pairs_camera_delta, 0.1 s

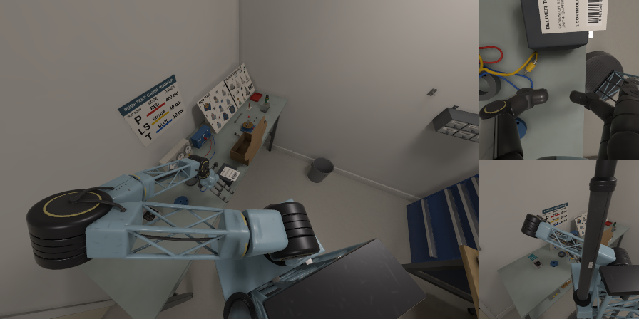R -161 171 984, 13 53 83, 83 40 -39, 36, tips 0 -30 158, 30 119 162, 0 29 160, -30 125 157. Base. Camera 986, 0 -60 -80

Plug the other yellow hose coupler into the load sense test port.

position x=-13 y=-22 z=+14 rotation rx=-3.5 ry=+6.1 rz=+13.4 thumb thumb_x=+0 thumb_y=+0 thumb_z=+0 index index_x=+0 index_y=+6 index_z=-6 middle middle_x=+0 middle_y=+0 middle_z=+0 ring ring_x=+0 ring_y=+0 ring_z=+0 | base forward=+0 left=+0 turn_left=+0.0
